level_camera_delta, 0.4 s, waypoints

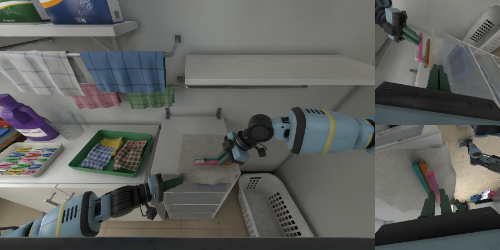R 135 459 279, -43 90 0, 0 0 -100, 13. L -33 514 218, 88 23 42, -15 96 -22, 2. Base. Head 0 43. Camera 1396, 0 68 73, 100 0 0

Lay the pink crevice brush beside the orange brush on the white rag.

R501517501500500500487 L500500500500500500498 B500500500 E499500
